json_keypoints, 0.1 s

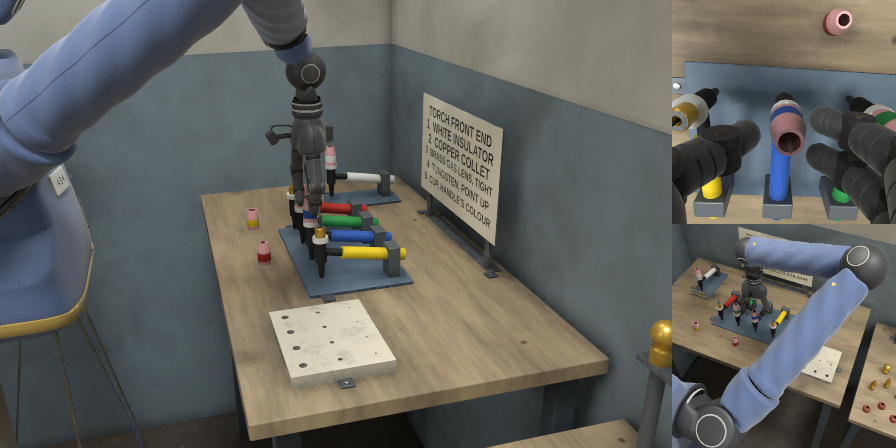R 627 -66 156, 0 3 -100, 0 100 3, 35, tips 0 -29 177, 15 28 178, -15 28 178. Base. Camera 361 -1304 611, 23 90 -37, 97 -26 -2
{"arm": {"points": [627.1, -69.7, 276.3, 627.3, -93.2, 155.5, 627.5, -38.3, 157.3], "thumb": [0.0, -29.3, 176.7], "index": [15.2, 27.8, 178.3], "middle": [-15.2, 28.4, 178.2]}, "base": [0.0, 0.0, 0.000]}

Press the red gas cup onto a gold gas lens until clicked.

{"arm": {"points": [627.5, -69.8, 304.0, 627.7, -92.9, 183.1, 627.9, -38.6, 185.0], "thumb": [0.0, -29.2, 176.8], "index": [15.2, 27.6, 178.4], "middle": [-15.2, 27.1, 178.2]}, "base": [0.1, 0.0, 0.000]}
